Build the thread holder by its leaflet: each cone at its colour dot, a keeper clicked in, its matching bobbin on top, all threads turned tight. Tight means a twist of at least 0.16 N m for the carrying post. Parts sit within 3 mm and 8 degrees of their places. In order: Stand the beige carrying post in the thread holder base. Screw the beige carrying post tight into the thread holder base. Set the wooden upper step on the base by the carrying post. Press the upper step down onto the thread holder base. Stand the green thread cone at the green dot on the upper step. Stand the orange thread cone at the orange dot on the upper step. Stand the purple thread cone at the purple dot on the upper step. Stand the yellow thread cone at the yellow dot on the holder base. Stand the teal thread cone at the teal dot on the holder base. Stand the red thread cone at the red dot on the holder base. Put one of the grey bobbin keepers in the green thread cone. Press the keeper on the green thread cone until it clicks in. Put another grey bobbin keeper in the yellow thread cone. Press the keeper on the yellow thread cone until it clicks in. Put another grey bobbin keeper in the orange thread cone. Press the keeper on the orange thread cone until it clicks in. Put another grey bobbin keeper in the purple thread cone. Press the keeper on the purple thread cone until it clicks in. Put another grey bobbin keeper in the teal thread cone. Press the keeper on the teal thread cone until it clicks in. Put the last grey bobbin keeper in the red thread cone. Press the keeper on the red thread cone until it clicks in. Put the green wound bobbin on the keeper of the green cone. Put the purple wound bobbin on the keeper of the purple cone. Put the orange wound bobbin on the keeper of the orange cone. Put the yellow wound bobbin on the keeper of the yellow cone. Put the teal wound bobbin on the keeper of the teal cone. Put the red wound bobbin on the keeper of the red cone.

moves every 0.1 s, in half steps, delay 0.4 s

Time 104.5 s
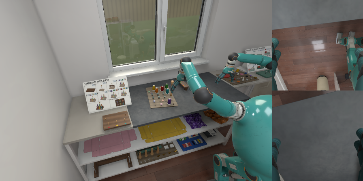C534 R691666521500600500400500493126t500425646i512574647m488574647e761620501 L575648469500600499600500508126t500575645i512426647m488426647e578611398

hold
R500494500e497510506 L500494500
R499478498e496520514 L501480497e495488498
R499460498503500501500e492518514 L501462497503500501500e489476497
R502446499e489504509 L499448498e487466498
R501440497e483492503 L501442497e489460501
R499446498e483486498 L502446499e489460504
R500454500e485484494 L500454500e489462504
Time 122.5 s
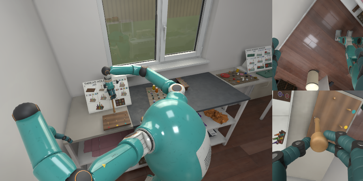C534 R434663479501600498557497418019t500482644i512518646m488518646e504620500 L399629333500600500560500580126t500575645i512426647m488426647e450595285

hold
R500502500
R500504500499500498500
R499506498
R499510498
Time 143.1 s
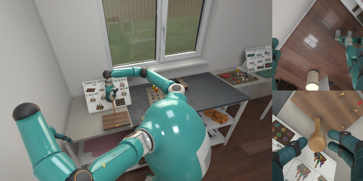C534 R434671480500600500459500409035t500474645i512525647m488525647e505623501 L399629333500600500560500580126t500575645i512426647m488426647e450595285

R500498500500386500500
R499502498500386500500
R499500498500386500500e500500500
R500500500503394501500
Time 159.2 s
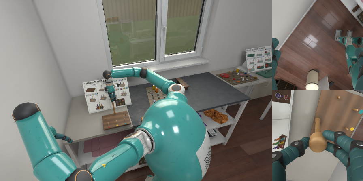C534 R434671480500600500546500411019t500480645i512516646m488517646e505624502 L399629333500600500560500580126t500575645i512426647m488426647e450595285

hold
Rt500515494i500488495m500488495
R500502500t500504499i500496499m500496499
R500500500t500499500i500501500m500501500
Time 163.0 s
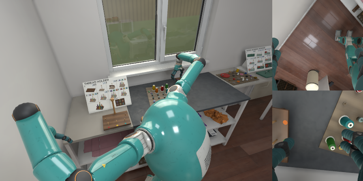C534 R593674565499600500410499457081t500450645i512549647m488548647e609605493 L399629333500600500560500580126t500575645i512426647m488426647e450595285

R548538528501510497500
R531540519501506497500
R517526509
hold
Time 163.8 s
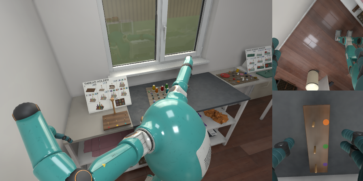C534 R622688580500600500403500477081t500450645i512549647m488548647e593624511 L399629333500600500560500580126t500575645i512426647m488426647e450595285

R503526489
R501536490501504502500
R502544495
R502548499
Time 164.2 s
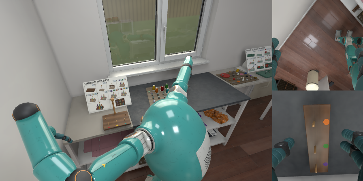C534 R622689580500600500403500477081t500450645i512549647m488548647e593625511 L399629333500600500560500580126t500575645i512426647m488426647e450595285

R500546500
R500540500
R500532500
R500518500
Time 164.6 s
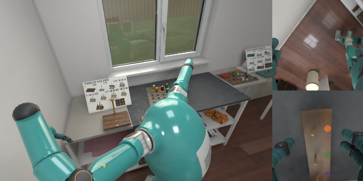C534 R622697578499600500402500480081t500450645i512549647m488548647e595624510 L399629333500600500560500580126t500575645i512426647m488426647e450595285

R500506500
hold
hold
Rt500506500i500495500m500495500
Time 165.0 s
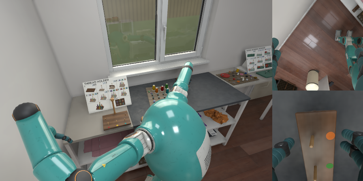C534 R622705578500600500402500479081t500450645i512549647m488548647e595629510 L399629333500600500560500580126t500575645i512426647m488426647e450595285

hold
Ri500495500
Ri500495500m500495500
Rt500501500i500495500m500495500
Rt500504500i500495500m500495500
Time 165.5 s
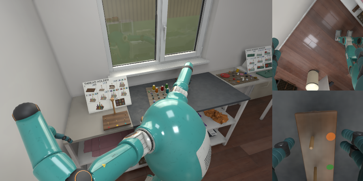C534 R622705578500600500402500479079t500452645i512548647m488547647e595629510 L399629333500600500560500580126t500575645i512426647m488426647e450595285

Rt500505500i500495500m500495500
Rt500505500i500495500m500495500
Rt500505500i500495500m500495500
Rt500500501i500499500m500500499
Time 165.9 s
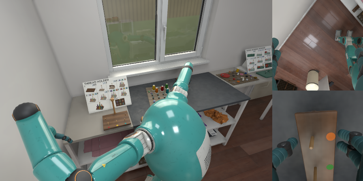C534 R622705578500600500402500479068t500456645i512542647m488541647e595629510 L399629333500600500560500580126t500575645i512426647m488426647e450595285

Rt500515497i500489498m500489498
Rt500530492i500478495m500477495
Rt500541484i500469491m500468491
Rt500539485i500469491
R500492500t500540484i500467490m500467490
R500476500t500539485
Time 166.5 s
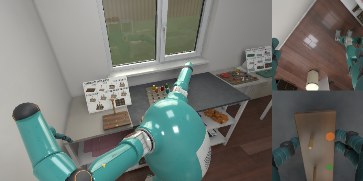C534 R622705578500600500402500479057t500462645i512536647m488536646e595629510 L399629333500600500560500580126t500575645i512426647m488426647e450595285

R500466500
R498464501
R500472500
R500486500
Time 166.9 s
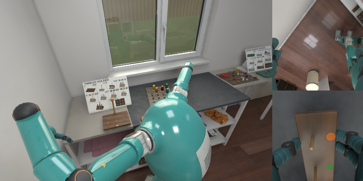C534 R622705578500600500402500479055t500464645i512536646m488536646e595629510 L399629333500600500560500580126t500575645i512426647m488426647e450595285

hold
hold
hold
R500498500
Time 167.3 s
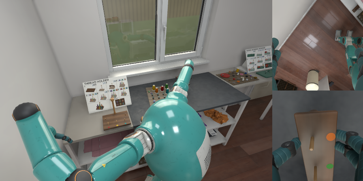C534 R622698578500600500402500479055t500464645i512536646m488536646e596625510 L399629333500600500560500580126t500575645i512426647m488426647e450595285

R497498499
R494496497500498500500
R490494494501494502500
R483492491499492503500
R474488487499490503500
R464484481500484504500
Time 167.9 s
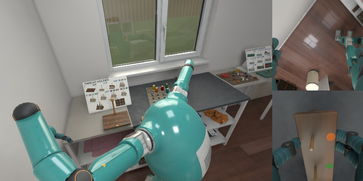C534 R622698578500600500402500479055t500464645i512536646m488536646e596625509 L399629333500600500560500580126t500575645i512426647m488426647e450595285

R457476476499478507500
R444468469498472508500
R433458462495466507500e512446468
R419442453494456510500e509442463
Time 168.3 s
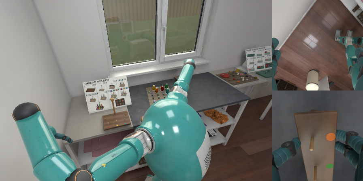C534 R617696575498600499404498473055t500464645i512536646m488536646e598619507 L399629333500600500560500580126t500575645i512426647m488426647e450595285

R407424440492444511500e509440458
R398404424491430512500e510438451
R401386408486420512500e510442449
R411380398483414511500e510450451
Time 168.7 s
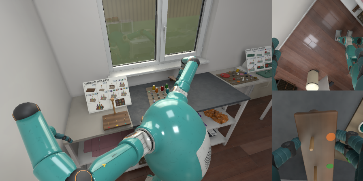C534 R604688568493600496413492451055t500464645i512536646m488536646e601608501 L399629333500600499560500580126t500575645i512426647m488426647e450595285

R431384396483416507500
R452398401484424504500
R469416412484434504500
R484434426488446502500
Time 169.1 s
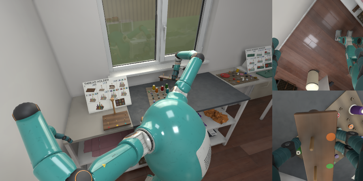C534 R586670553491599485444483419055t500464645i512536646m488536646e603595490 L399629333500600499560500580126t500575645i512426647m488426647e450595285

R492452445489460501500e502486478
R495472466492476502500
R497488486496490500500
R501496497
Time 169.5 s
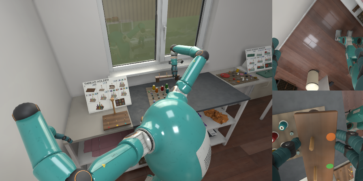C534 R574647530502596471501471404055t500464645i512536646m488536646e606588481 L399629333500600499560500580126t500575645i512426647m488426647e450595285

R501500502498500501500
hold
hold
R497502499
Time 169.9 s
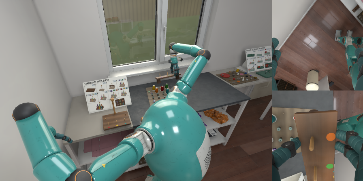C534 R573641523507595469516468407055t500464645i512536646m488536646e606586477 L399629333500600500560500580126t500575645i512426647m488426647e450595285

R488512500500496504500
R471528498501490506500
R452546497502484508500e506520519
R432560492504478511500e507530528
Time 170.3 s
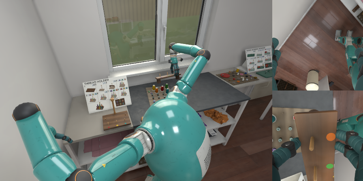C534 R573641524507594468516467407055t500464645i512536646m488536646e606586477 L399629333500600500560500580126t500575645i512426647m488426647e450595285

R410572481504472516500e504536537
R389580465504466520500e496542546
R369580445505458525500e487548555
R358576421504452528500e474554565
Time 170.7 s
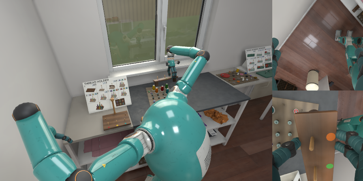C534 R566649523506595470526469408055t500464645i512536646m488536646e606588480 L399629333500600500560500580126t500575645i512426647m488426647e450595285

R360560404501452527500e464556570
R374544392498454526500e452558570
R391530386496456525500
R410520387492460523500
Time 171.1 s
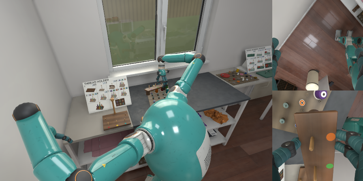C534 R541667514499596474555478419055t500464645i512536646m488536646e605597490 L399629333500600499560500580126t500575645i512426647m488426647e450595285

R428510391493464520500
R445502398494468517500
R458498409492472514500
R471496422492476511500
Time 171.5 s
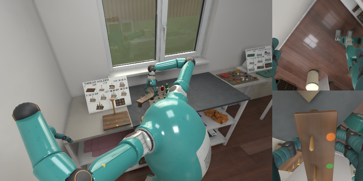C534 R515676491492595471581490443055t500464645i512536646m488536646e595610505 L399629333500600499560500580126t500575645i512426647m488426647e450595285

R481496437493482508500e458518514
R489496456495486507500
R495496475
R499498489
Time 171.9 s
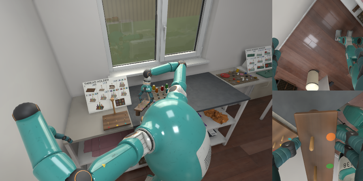C534 R503676470489593464593497463055t500464645i512536646m488536646e582620515 L399629333500600499560500580126t500575645i512426647m488426647e450595285

R499500498
hold
hold
hold
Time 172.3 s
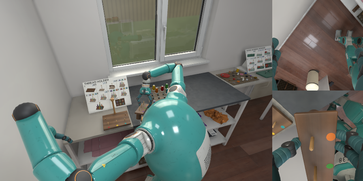C534 R501676461488591461596500471055t500464645i512536646m488536646e575623517 L399629333500600500560500580126t500575645i512426647m488426647e450595285

R497500502
R486502508502506499500
R473504513505514497500
R459508516507522496500
R444512519509528495500
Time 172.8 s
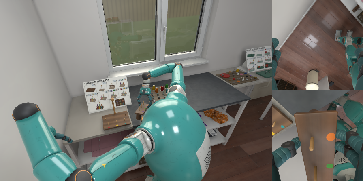C534 R501676461488591461596500471055t500464645i512536646m488536646e575623517 L399629333500600500560500580126t500575645i512426647m488426647e450595285

R433516523510536494500
R424520524512542493500
R419526522513546490500
R414528518515550490500
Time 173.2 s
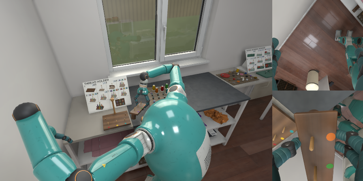C534 R494677464486593466592499460055t500464645i512536646m488536646e570625519 L399629333500600500560500580126t500575645i512426647m488426647e450595285

R414528514514552488500
R418528509511552487500
R422528504509550488500
R432524501508544489500
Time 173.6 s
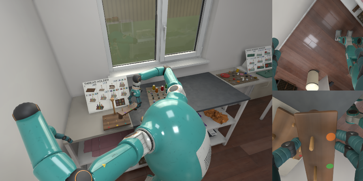C534 R478683470484597480574498433055t500464645i512536646m488536646e553631520 L399629333500600499560500580126t500575645i512426647m488426647e450595285

R444520499506538490500
R457514496504530491500
R470510499502520495500
R483504498501512497500
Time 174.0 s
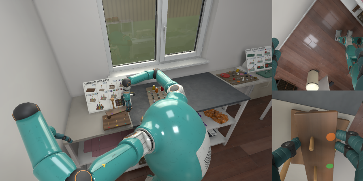C534 R460689472489599493544499410055t500464645i512536646m488536646e531635517 L399629333500600499560500580126t500575645i512426647m488426647e450595285

R495502498
hold
hold
R501500502
